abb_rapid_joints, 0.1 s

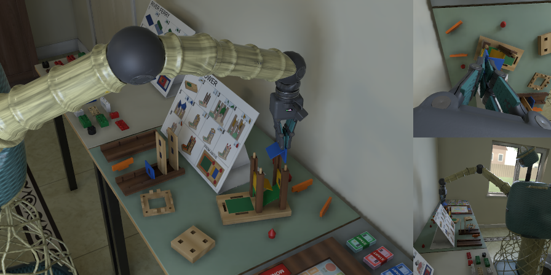R joints 128 30 27 77 -45 -66 -59, 881 -361 255, -1 -1 -100, -98 22 0, 4. Torso joints 610. Base. Camera 216 -1400 1140, 31 75 -58, 92 -39 -2
MoveAbsJ [128.2,30.2,27.4,77.2,-45.4,-65.7,-59.2], vmax, fine, tool0;
g_MoveTo 4.3;
Set_torso [609.8];
Set_base [0.0,0.0,0.0];

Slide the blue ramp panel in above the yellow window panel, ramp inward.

MoveAbsJ [127.9,30.2,27.3,77.2,-45.5,-65.3,-59.2], vmax, fine, tool0;
g_MoveTo 0.0;
